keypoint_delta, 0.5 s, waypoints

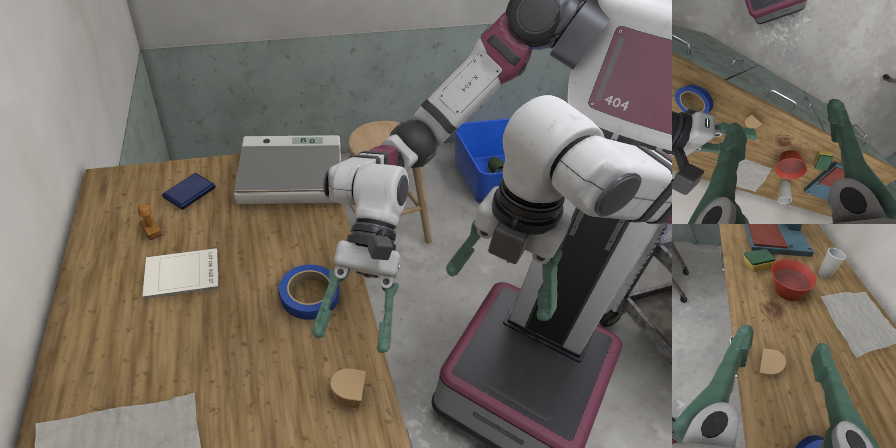R 24 617 417, -22 57 -79, -97 0 26, 74. L 199 498 408, 0 100 0, 82 0 -58, 100. Camera 756, 0 70 72, 100 0 0

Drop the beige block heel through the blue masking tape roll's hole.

R501546500 L499546500
